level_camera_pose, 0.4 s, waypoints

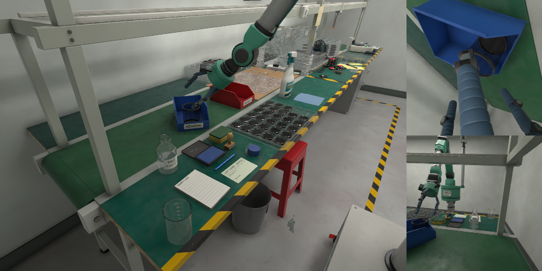R -40 369 939, -65 69 33, 62 73 -31, 105. Camera 521, 0 52 85, 100 1 0
R490592485435569533562573469105

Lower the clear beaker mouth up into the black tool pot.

R493587456430567524564574479105
